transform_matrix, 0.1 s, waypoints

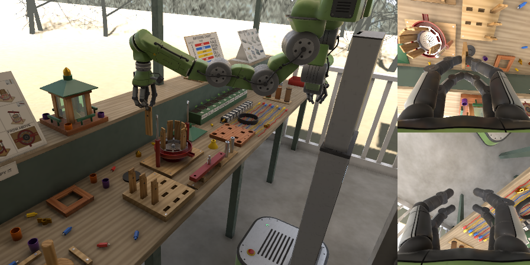R 112 -583 202, 0 0 -100, 72 69 0, 35, tips 18 -26 147, 18 26 147, -18 26 147, -18 -26 147. L 589 457 359, -1 0 -100, -6 100 0, 2, tips 18 9 147, 18 -9 147, -18 -5 146, -18 7 146. Base. Camera -179 1259 785, 48 -76 -44, -83 -55 5
right matrix: -0.694 0.720 0.000 0.112 0.720 0.694 -0.001 -0.583 -0.001 -0.001 -1.000 0.202; gripper: 0.035; thumb: 0.018 -0.026 0.147; index: 0.018 0.026 0.147; middle: -0.018 0.026 0.147; ring: -0.018 -0.026 0.147
left matrix: -0.998 -0.062 -0.007 0.589 -0.062 0.998 -0.002 0.457 0.007 -0.001 -1.000 0.359; gripper: 0.002; thumb: 0.018 0.009 0.147; index: 0.018 -0.009 0.147; middle: -0.018 -0.005 0.146; ring: -0.018 0.007 0.146
base: 0.000 0.000 0.000

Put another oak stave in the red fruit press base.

right matrix: -0.703 0.712 0.001 0.112 0.712 0.703 0.003 -0.584 0.001 0.002 -1.000 0.202; gripper: 0.037; thumb: 0.018 -0.027 0.147
left matrix: -0.873 0.487 -0.001 0.647 0.487 0.873 -0.003 0.373 -0.001 -0.003 -1.000 0.342; gripper: 0.000; thumb: 0.018 0.000 0.143; index: 0.018 0.004 0.141; middle: -0.018 0.008 0.141; ring: -0.018 -0.006 0.140
